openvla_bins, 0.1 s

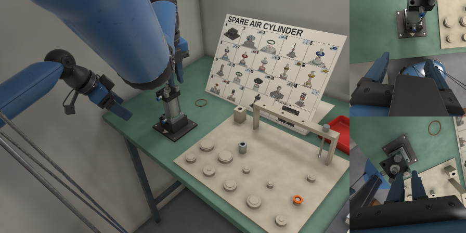R 2 -114 858, 15 78 61, 90 -36 24, 19. L -160 -26 847, 58 48 66, 44 50 -74, 80. Base. Camera 1431, -15 -77 -61

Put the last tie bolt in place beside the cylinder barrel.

144 132 120 126 119 120 80 128 128 128 128 128 128 217 128 128 128
